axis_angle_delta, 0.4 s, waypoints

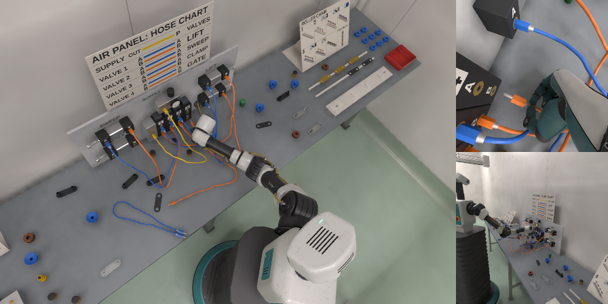R 458 -617 903, 59 7 -81, -56 -68 -47, 0, tips 18 36 106, 19 51 109, 7 45 63, -10 43 56, -22 42 51. Base. Camera 276 141 2301, -1 -44 -90, -97 -22 11

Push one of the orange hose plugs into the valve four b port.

position: 1.6 -1.0 -0.7; rotation: -1.00 -0.05 -0.06 0.6; gripper: 0.0; thumb: 0.0 0.7 -0.3; index: 0.1 -0.7 -0.5; middle: 0.0 0.0 0.1; ring: 0.0 0.0 0.0; little: 0.0 0.0 0.0
base: 0.0 0.0 0.0
